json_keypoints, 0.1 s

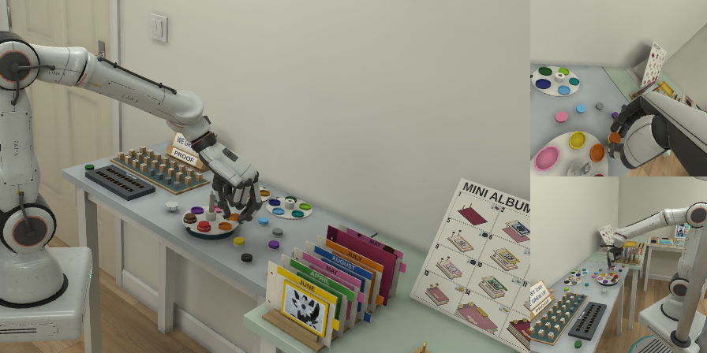R 548 110 881, 1 -1 -100, 91 -41 1, 20, tips 22 47 176, 34 88 178, 9 88 178, -14 58 83, -30 58 74. Base. Camera 333 -1245 1595, 19 90 -40, 98 -17 8
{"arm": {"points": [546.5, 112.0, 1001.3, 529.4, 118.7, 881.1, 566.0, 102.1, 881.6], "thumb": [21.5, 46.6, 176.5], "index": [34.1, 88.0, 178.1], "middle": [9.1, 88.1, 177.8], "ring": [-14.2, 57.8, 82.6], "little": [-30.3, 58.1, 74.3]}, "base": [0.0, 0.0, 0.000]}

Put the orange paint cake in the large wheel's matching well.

{"arm": {"points": [530.1, 132.6, 993.2, 517.6, 136.8, 873.2, 541.5, 127.9, 873.1], "thumb": [22.1, 53.9, 174.5], "index": [33.5, 84.5, 177.2], "middle": [8.9, 84.6, 176.4], "ring": [-14.5, 59.4, 80.5], "little": [-30.2, 58.8, 72.3]}}
